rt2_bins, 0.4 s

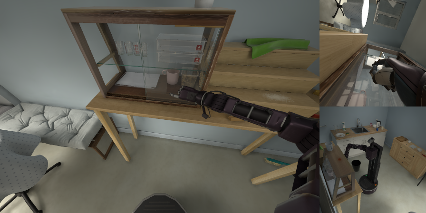R 583 -114 1099, 89 16 -42, -6 97 24, 0, tips 27 65 79, 24 93 102, 5 34 54, -9 32 50, -18 32 46. Base. Head 0 45. Camera 133 -3 1449, 71 0 -71, 0 -100 0

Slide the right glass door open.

0 125 108 128 128 128 128 255 128 128 128 128 128 128 128 128 128 128 128 128 128 128 128 128 128 128 128 128
